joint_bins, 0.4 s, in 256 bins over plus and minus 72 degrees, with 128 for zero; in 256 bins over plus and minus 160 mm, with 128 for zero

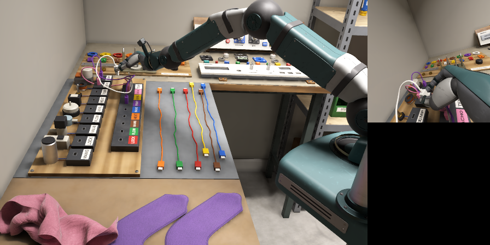R joints -17 59 68 -14 72, 844 280 128, 46 74 -49, 84 -54 -2, 5, tips 16 33 124, 16 61 125, 7 45 62. Torso joints 626. Base. Camera -304 756 608, 72 -49 -49, -53 -85 6

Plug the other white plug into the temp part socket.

126 134 122 124 125 0 128 128 128 128 128 128 128 128 128 128 128 128 128
